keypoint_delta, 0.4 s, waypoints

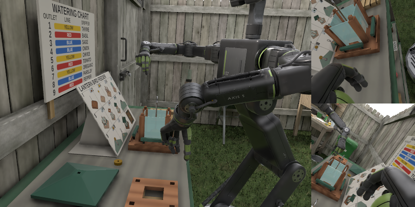R -45 178 1341, 6 88 -47, -12 -47 -88, 26, tips 15 26 124, 24 67 125, 6 67 125, -10 40 66, -21 39 60. L 95 348 701, 13 99 -5, 42 -10 -90, 51, tips 15 -14 124, 24 -79 126, 6 -80 126, -10 -40 66, -21 -39 60. Base. Camera 1271, 1 26 97, 100 -4 0

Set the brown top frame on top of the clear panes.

R500500500t500499500i500501500m500500500r500500500l500500500 L453511430525503543468497510t500500500i500500500m500500500r500500500l500500500 B500500500
